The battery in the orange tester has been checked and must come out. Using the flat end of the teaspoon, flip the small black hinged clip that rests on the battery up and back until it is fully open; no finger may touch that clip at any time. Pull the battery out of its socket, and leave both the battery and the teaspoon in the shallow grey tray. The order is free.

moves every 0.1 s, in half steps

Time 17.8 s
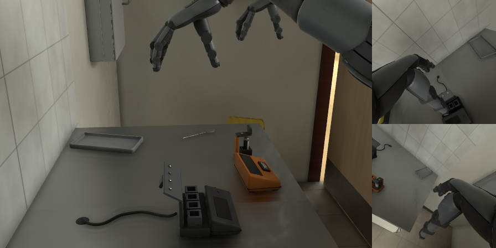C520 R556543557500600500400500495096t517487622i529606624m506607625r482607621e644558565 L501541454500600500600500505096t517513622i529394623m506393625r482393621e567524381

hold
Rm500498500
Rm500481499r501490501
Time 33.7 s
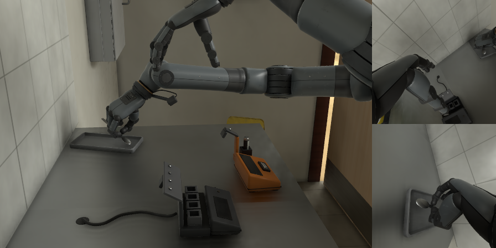C520 R450610522470593522428493431000t517535608i524552610m506545564r486543557e568574534 L501541454500600500600500505096t517513622i529394623m506393625r482393621e567524381

R494526499t503506497e497502494
R496520498i499494496
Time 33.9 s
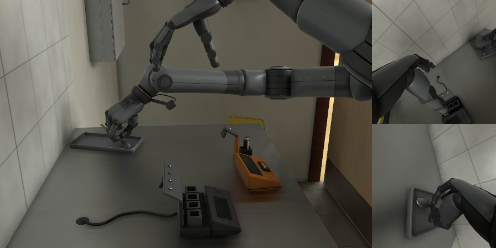C520 R449614522470593522428493431000t518534608i524552610m506545564r486543557e568574534 L501541454500600500600500505096t517513622i529394623m506393625r482393621e567524381

R497516501t502506497
R497518501
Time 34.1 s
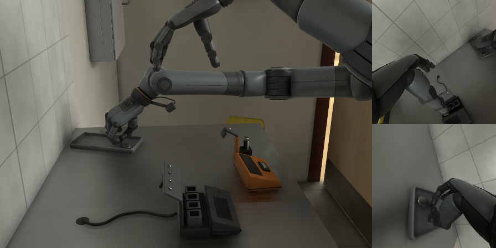C520 R448616522470593522428493431000t518534608i524552610m506545564r486543557e567575533 L501541454500600500600500505096t517513622i529394623m506393625r482393621e567524381

R497516501
Rt501505498i500495497
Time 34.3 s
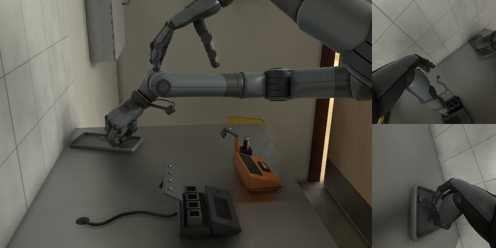C520 R448617522470593522428493431000t518534608i524552609m506545564r486543557e567575532 L501541454500600500600500505096t517513622i529394623m506393625r482393621e567524381

Rm500500501
hold
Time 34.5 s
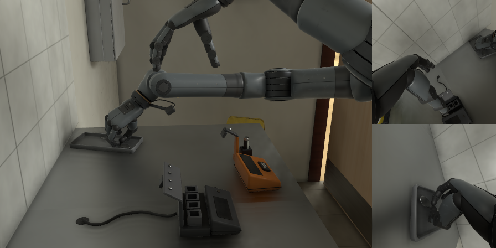C520 R448617522470593522428493431000t518534608i524552609m506545564r486543557e567576532 L501541454500600500600500505096t517513622i529394623m506393625r482393621e567524381

hold
Rt500503499i500498499
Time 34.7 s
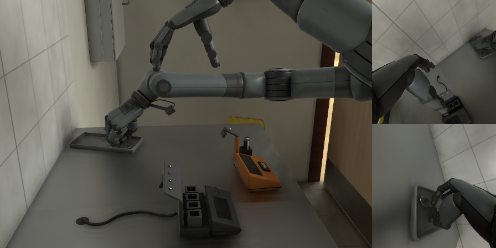C520 R448617522470593522428493431000t518534608i524552609m506545564r486543557e567576532 L501541454500600500600500505096t517513622i529394623m506393625r482393621e567524381

Rt501500500i500499500m500500499
Rt500499500i500501500
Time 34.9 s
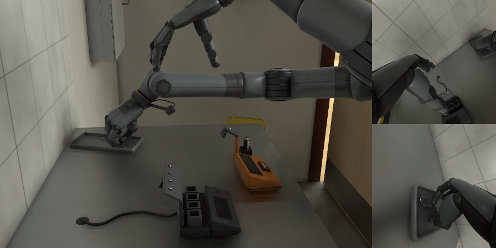C520 R448617522470593522428493431000t518534608i524552609m506545564r486543557e567576532 L501541454500600500600500505096t517513622i529394623m506393625r482393621e567524381

Rt500498500i500502500
Rt500497500i500503500
Rt500495500i501509500m500499503r500499503
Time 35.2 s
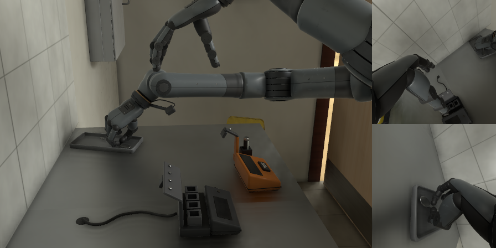C520 R448617522470593522428493431001t518532608i525554609m506545564r486543557e567576532 L501541454500600500600500505096t517513622i529394623m506393625r482393621e567524381

Rt500497500m500500506r500498506
Rt499500499m500500506r500498507
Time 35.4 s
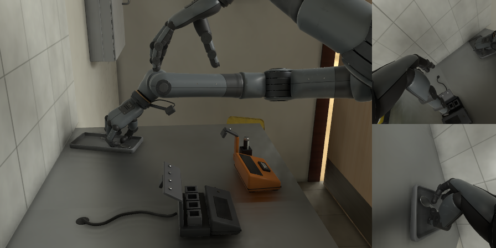C520 R448617522470593522428493431006t518530608i525560609m506544566r487541560e567576532 L501541454500600500600500505096t517513622i529394623m506393625r482393621e567524381

Rm500500506r500499506
Rm500500505r500500504
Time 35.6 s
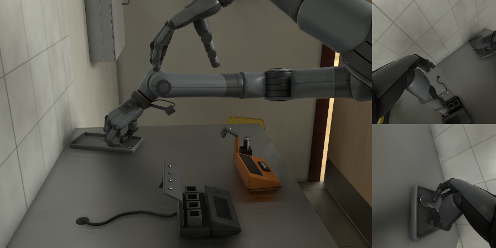C520 R448617522470593522428493431006t518530608i525562609m506544570r487540564e567576532 L501541454500600500600500505096t517513622i529394623m506393625r482393621e567524381

R500490500m500499505
R500472500
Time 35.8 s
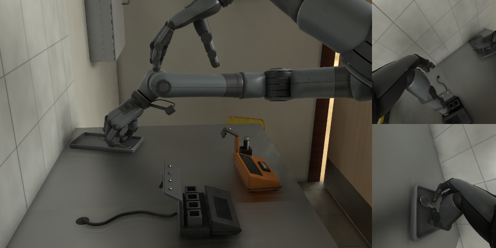C520 R448617522470593522428493431005t518531607i525562609m506544573r487541566e567575532 L501541454500600500600500505096t517513622i529394623m506393625r482393621e567524381

R505452498502496501500r500500501
R518436496502488501500
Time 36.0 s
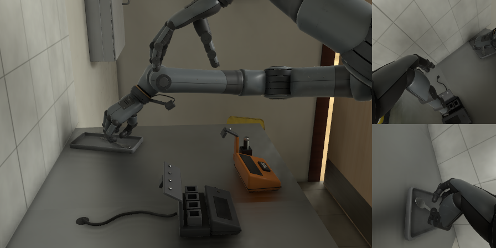C520 R448614522470593522428493431005t518531607i525562609m506543575r487541566e567574533 L501541454500600500600500505096t517513622i529394623m506393625r482393621e567524381

R525438495502484501500
R528456494501482503500
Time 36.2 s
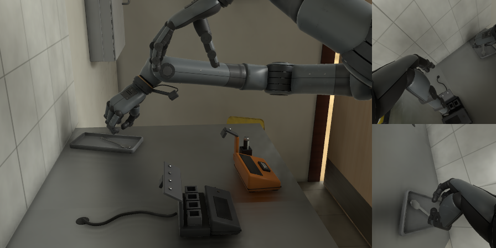C520 R451605522467592521433493426005t518531607i525562609m506543575r487541567e569571536 L501541454500600500600500505096t517513622i529394623m506393625r482393621e567524381

R521478495502486501500
R510492498500492500500
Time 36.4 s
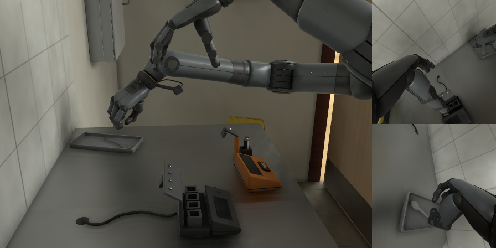C520 R453603521465592520437493423005t518531607i525562609m506543575r487541567e571571538 L501541454500600500600500505096t517513622i529394623m506393625r482393621e567524381

hold
hold
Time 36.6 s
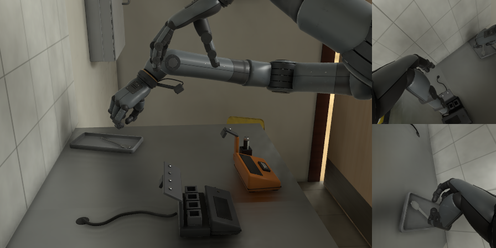C520 R454602521465592519439493421005t518531607i525562609m506543575r487541567e571571539 L501541454500600500600500505096t517513622i529394623m506393625r482393621e567524381

hold
Rt500500502i500501502m500500501
Rt499493508i501510510m500501511
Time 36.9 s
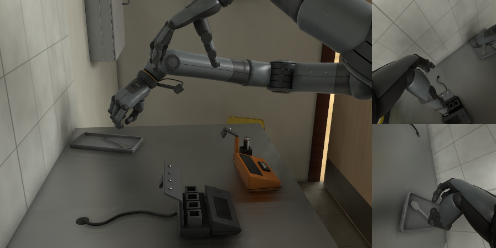C520 R454602521465592519439493421006t517531608i525563611m506543576r487541567e571571538 L501541454500600500600500505096t517513622i529394623m506393625r482393621e567524381

Rt499477515i502527516m500515534
Rt499465514i503538512m500538546
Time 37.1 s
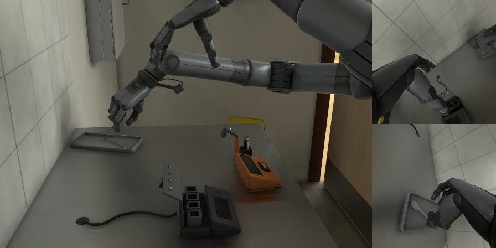C520 R453602521465592519439493421018t517524616i526573620m506544588r487541567e571571538 L501541454500600500600500505096t517513622i529394623m506393625r482393621e567524381

Rt501467507i503532503m500558537
Rt501476500i502516499m500546517
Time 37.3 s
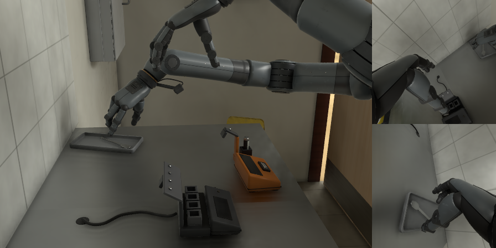C520 R453602521465592519439493421082t517496624i529602625m506587625r487541567e571571538 L501541454500600500600500505096t517513622i529394623m506393625r482393621e567524381

Ri501506498m500528502
Rm500513499
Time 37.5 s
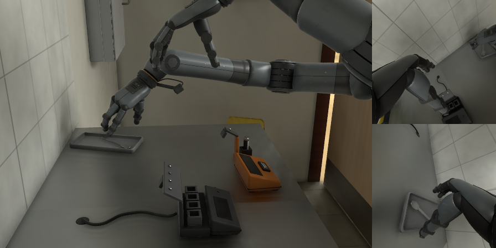C520 R453602521465592519439493421096t517488622i529604624m506602625r487541567e571571538 L501541454500600500600500505096t517513622i529394623m506393625r482393621e567524381

hold
hold
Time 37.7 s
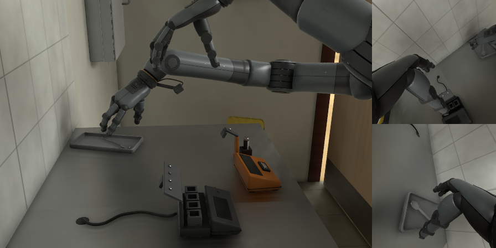C520 R453602521465592519439493421096t517487622i529606623m506607624r487541567e571571538 L501541454500600500600500505096t517513622i529394623m506393625r482393621e567524381

R518494496500496500500t500505501i499491501m500492500
R541488490502490501500t500510501i499485501m500488500
